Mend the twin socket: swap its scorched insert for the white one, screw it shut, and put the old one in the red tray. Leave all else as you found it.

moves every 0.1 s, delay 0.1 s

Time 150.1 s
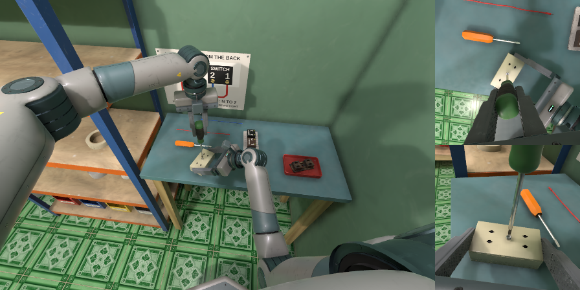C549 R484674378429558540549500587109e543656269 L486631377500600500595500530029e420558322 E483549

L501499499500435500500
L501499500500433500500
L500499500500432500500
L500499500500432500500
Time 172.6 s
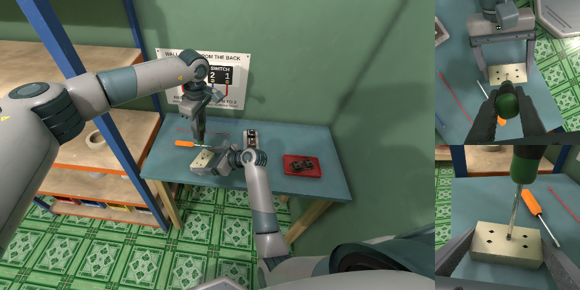C549 R484674378429558540549500587109e543656269 L485634378500600500437500422029e421561322 E483549

L501502499500571500500
L501502499500571500500
L501502499500571500500
L501502499500570500500
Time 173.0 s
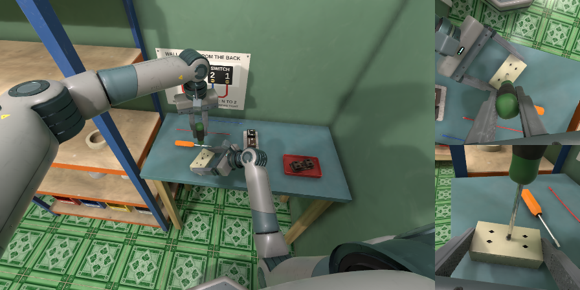C549 R484674378429558540549500587109e543656269 L486634378500600500400500492029e422560322 E483549

L501502498500570500500
L501502498500570500500
L501502498500571500500
L500502498500571500500
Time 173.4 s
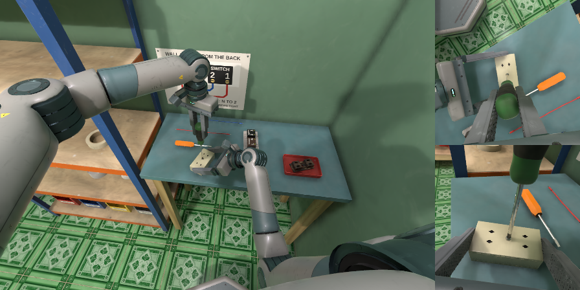C549 R484674378429558540549500587109e543656269 L486634378500600500425500566029e422559322 E483549

L500502498500571500500
L500502498500571500500
L500502498500571500500
L500502498500571500500
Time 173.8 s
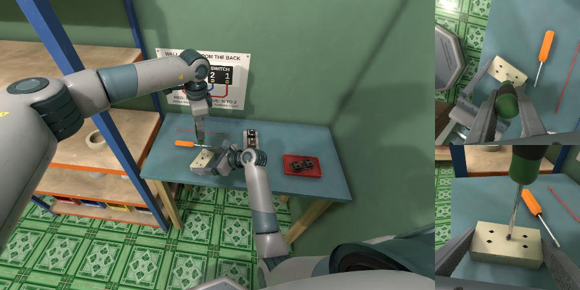C549 R484674378429558540550500587109e543656269 L486634378500600500505500600029e422559322 E483549

L500502497500571500500
L500502497500571500500
L499502497500571500500
L499502498500571500500
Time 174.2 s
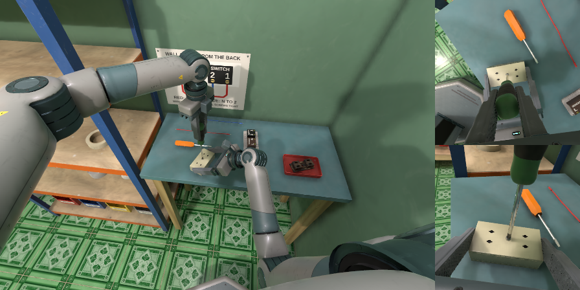C549 R484674378429558540550500587109e542656269 L486634377500600500569500573029e421558322 E483549

L499502498500571500500
L499502498500571500500
L499502498500571500500
L499502498500568500500
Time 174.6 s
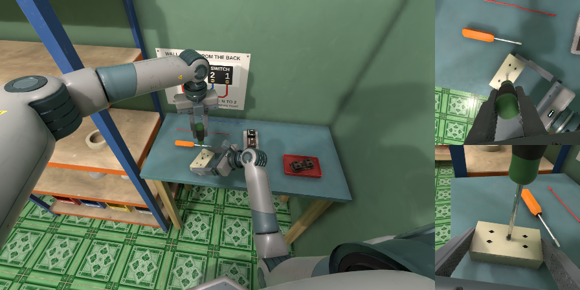C549 R484674378429558541550500587109e542656269 L486634377500600500600500502029e421558322 E483549

L499502498500549500500
L500502498500528500500
hold
hold
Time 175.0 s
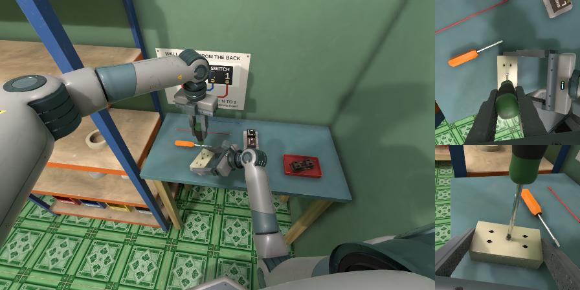C549 R484674378429558541550500587109e542656269 L485634377500600500592500461029e421558322 E483549

hold
hold
L500502498500500500500
L500501498500498500500
L500497498
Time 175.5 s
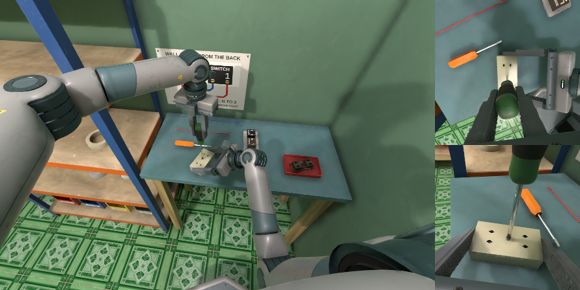C549 R484674378429558541550500587109e542656269 L486634377500600500592500461029e421557322 E483549

L500491499
L500474499
L500455499
L500440499
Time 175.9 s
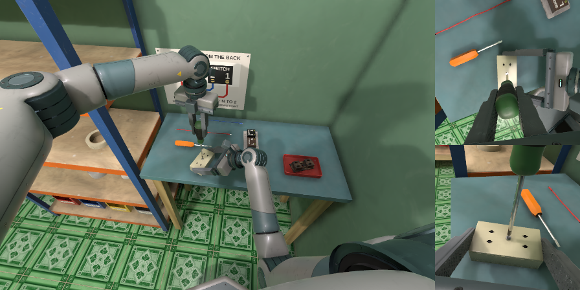C549 R484674378429558540549500587109e543656269 L486628377500600500593500462029e421554322 E483549

L500438498
L500454498
hold
hold
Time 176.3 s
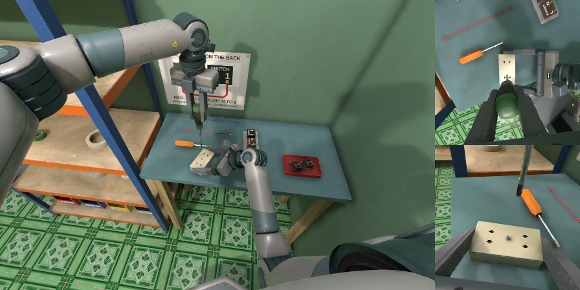C549 R484674378429558540549500587109e543656269 L486612377500600500593500462029e420544322 E483549

hold
hold
hold
R500491499 L500488497500499498500
R500480500 L500479496501498496500
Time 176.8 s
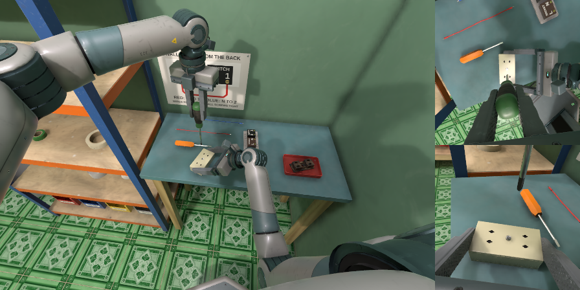C549 R485674378429558540549500587109e543656269 L486611377501600500593499462029e420544322 E483549

R504466503500502500500 L500477492502497491500
R511460506500505500500 L501484489502496487500
R529467516500511500500 L501493487502495484500
R545479526501516500500 L501499487502494483500
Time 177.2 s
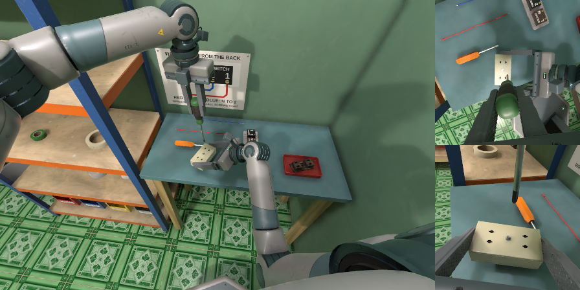C549 R488663380431558544554500584109e541655272 L486605374513599502593489466029e411544320 E483549

R559491534501521500500 L501503487503494483500
R564498537501523501500e507499505 L502503487503494483500
R566501537500524500500e506498506 L502503486503494483500
R566502537500524500500 L501502486503494483500
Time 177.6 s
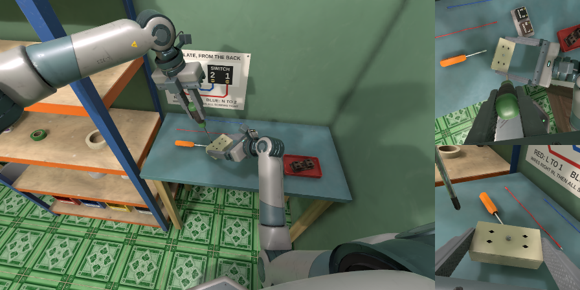C549 R508661392444558559573501569109e544655274 L487606370532595507592471472029e398551314 E483549

R567503537500524500500 L501502487503494483500
R567503536501523500500 L501502487502494482500
R567503536501524500500 L501502487502494482500
R568503536501524499500e499495519 L500502487502494483500
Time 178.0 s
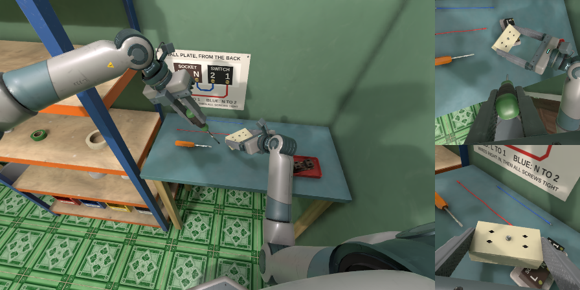C549 R533663406464557573590501544109e544654278 L487608366551585514585452478029e386561308 E483549

R568503535500524499500e499494522 L500502488503494483500
R568502535500524499500e500493525 L501501488503494483500
R568502535500524500500e495490529 L501501487503494483500
R568502535500524500500e482485534 L500501487503494483500
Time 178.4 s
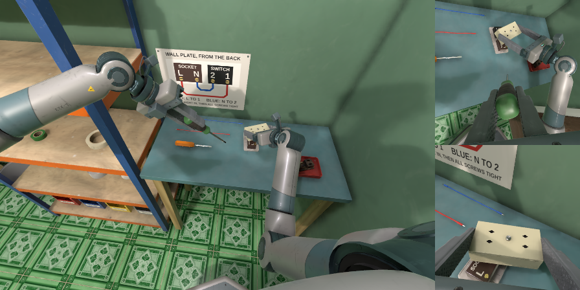C549 R556664418485558580598501518109e544652285 L487609362565573521576437482029e377571299 E483549

R567503533500524500500e481483537 L500501488503495483500
R564503532500523499500e478479541 L499501489503495484500
R557502528500521499500e479478539 L500501490502496486500
R547501523500517499500e484480534 L500500491502496489500
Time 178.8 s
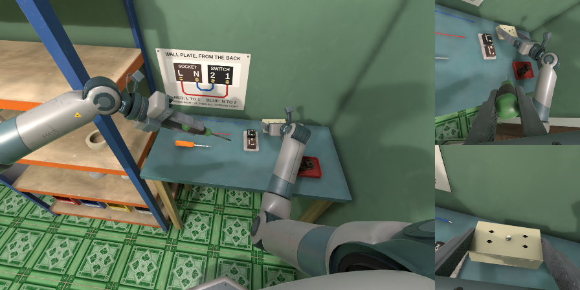C549 R575665428503558582600501496109e539646298 L487609359575561526566426484029e370581290 E483549

R530500513500511500500e491486523
R515500506
L500498498
L500498498500500499500
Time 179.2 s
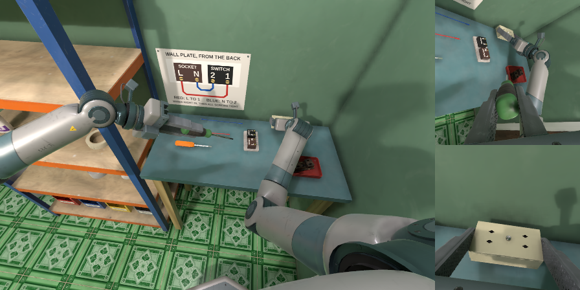C549 R583666431511558581599501486109e536643303 L487609358578556528562423485029e369584287 E483549

hold
hold
hold
hold
